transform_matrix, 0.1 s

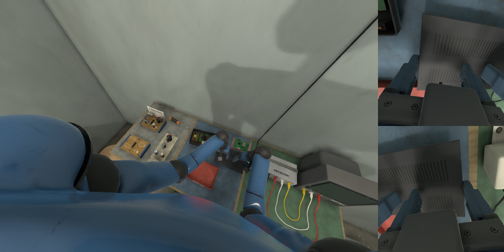R 463 -222 862, 3 20 -98, -13 -97 -20, 73. L 480 -94 862, -3 -19 -98, -13 -97 20, 73. Base. Camera 99 21 1700, 54 17 -83, 30 -95 0
right matrix: 0.991 -0.133 0.032 0.463 -0.136 -0.970 0.201 -0.222 0.004 -0.203 -0.979 0.862; gripper: 0.073
left matrix: 0.991 -0.134 -0.030 0.480 -0.137 -0.972 -0.193 -0.094 -0.003 0.195 -0.981 0.862; gripper: 0.073
base: 0.000 0.000 0.000

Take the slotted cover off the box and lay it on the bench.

right matrix: 0.991 -0.132 0.032 0.463 -0.135 -0.968 0.210 -0.219 0.003 -0.213 -0.977 0.852; gripper: 0.072
left matrix: 0.990 -0.135 -0.031 0.479 -0.138 -0.969 -0.207 -0.097 -0.002 0.209 -0.978 0.852; gripper: 0.072
